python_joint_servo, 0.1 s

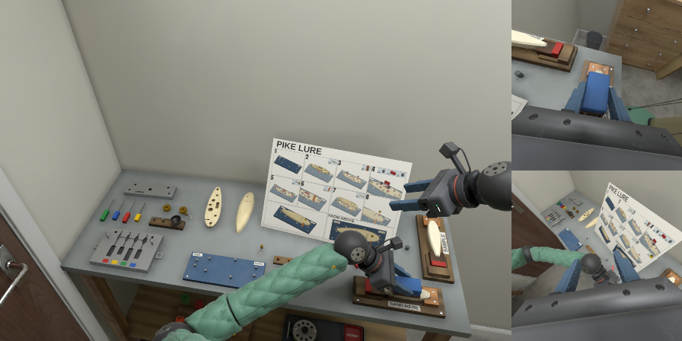R joints 140 26 -136 136 30 -16 -81, 588 59 1244, 38 67 -64, 87 -49 0, 60. L joints 26 36 -47 120 -107 62 -35, 582 -20 920, 1 -79 -61, -100 -1 0, 40. Torso joints 780. Base. Camera -59 242 1879, 72 16 -68, 20 -98 -3
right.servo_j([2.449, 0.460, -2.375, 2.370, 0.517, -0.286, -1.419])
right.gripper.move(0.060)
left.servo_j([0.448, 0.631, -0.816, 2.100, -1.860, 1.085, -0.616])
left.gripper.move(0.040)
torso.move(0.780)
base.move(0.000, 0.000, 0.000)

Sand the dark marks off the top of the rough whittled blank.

right.servo_j([2.449, 0.459, -2.375, 2.368, 0.517, -0.285, -1.419])
left.servo_j([0.427, 0.695, -0.786, 2.108, -1.799, 1.075, -0.670])
left.gripper.move(0.030)
